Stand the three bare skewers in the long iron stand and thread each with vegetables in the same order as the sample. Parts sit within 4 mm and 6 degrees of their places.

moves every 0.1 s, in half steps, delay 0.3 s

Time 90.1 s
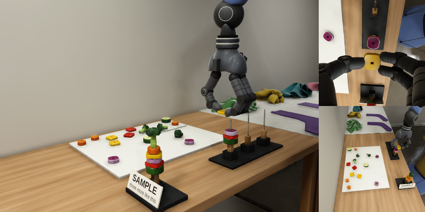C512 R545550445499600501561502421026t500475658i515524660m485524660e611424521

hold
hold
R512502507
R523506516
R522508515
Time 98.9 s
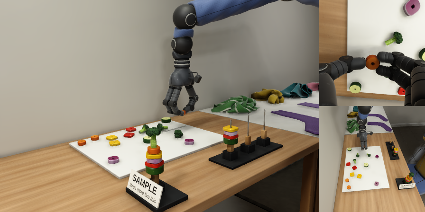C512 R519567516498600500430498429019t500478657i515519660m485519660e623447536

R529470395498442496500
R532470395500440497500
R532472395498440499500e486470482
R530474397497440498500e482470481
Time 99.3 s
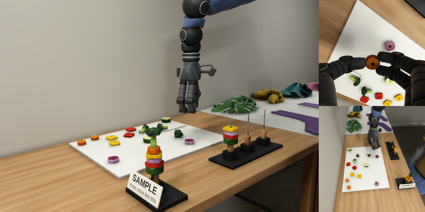C512 R526560494499600499467499406019t500478657i515519660m485519660e623440533

R533474396497440498500e479470478
R533478396497440498500
R536480396497440498500
R538482403497444498500
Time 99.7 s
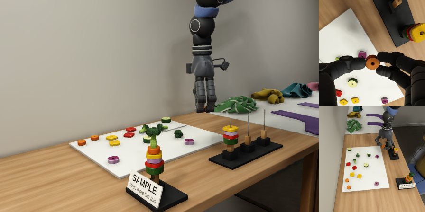C512 R533554472500600499513499401019t500478657i515519660m485519660e619432528

R532490431497462500500e487486484
R525498459497480500500e498494496
R516500482e505506507
R510502497
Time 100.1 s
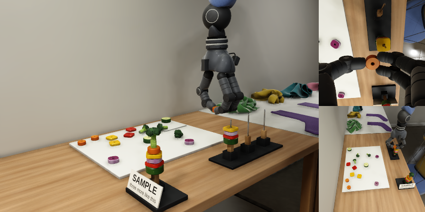C512 R541550450502600499554498416019t500478657i515519660m485519660e613426523

R504502501498500499500
hold
hold
hold
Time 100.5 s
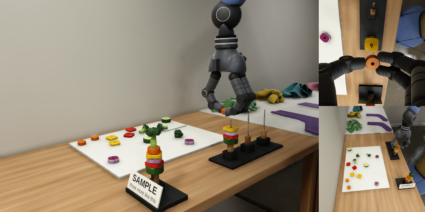C512 R545550446501600498561497421019t500478657i515519660m485519660e613425522

hold
R512502507
R522506517
R520508516
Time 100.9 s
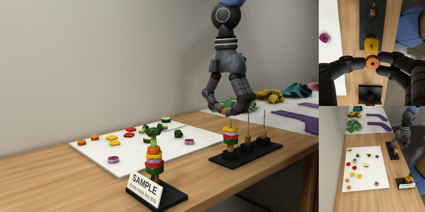C512 R545550446502600497561497421019t500478657i515519660m485519660e613425522

R512510507
R506510499
R502508497
R500508497t500505499i500494497m500494497
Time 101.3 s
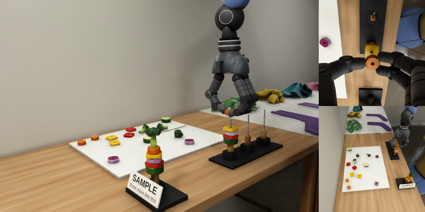C512 R549552449502600497561497421019t500478657i515519660m485519660e617427525

R501508498
R501508498
R500510497
R501516496
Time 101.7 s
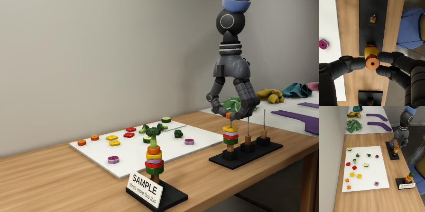C512 R549554449502600497561497421019t500478657i515519660m485519660e616429525

R501522496
R500518497e496510502
R500508497t500504499i500496498m500495498e500504500
R502502497t500501499i500498499m500498499
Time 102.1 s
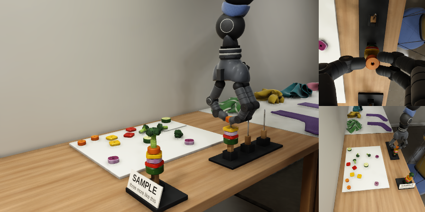C512 R549557449502600497561497421019t500478658i515519660m485519660e615431526

Rt500499500i500501500m500501500
Rt500498500i500502500m500502500
Rt500497500i500504500m500504500
Rt500496500i500505500m500505500
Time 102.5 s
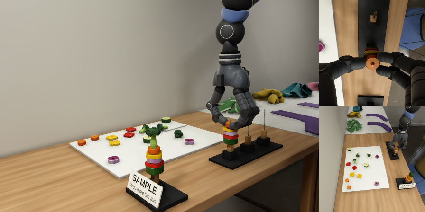C512 R549561449502600497561497421019t500477658i515519660m485519660e614432526

Rt500495500i500506500m500506500
Rt500498500
hold
Rt500500501
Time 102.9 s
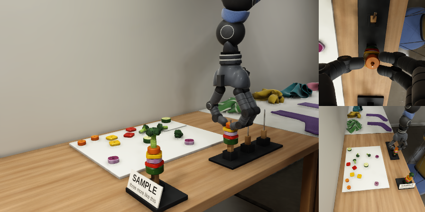C512 R549561449502600497561497421026t500474658i515523660m485523660e614432526

hold
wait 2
R500486497
R500474497
R500462497500502500500
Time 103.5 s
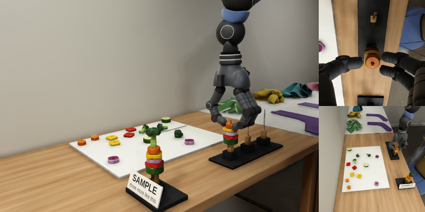C512 R549561449502600497561497421033t500471659i515527660m485527660e614432526

R498454503500508500500t500496500i500504500m500504500
R483458525503532500500t500495500i500505500m500505500e523488503
R468472546503556500500e522496507
R460490557501568498500e517512514
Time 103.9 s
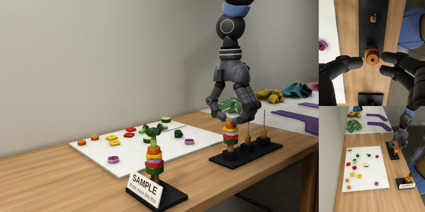C512 R549556449502600497561497421033t500471659i515527660m485527660e616430526

R460504560501572498500e510522516
R461514559502572501500e506528515
R463518557503572502500e503528515
R461520559503572502500e499532514
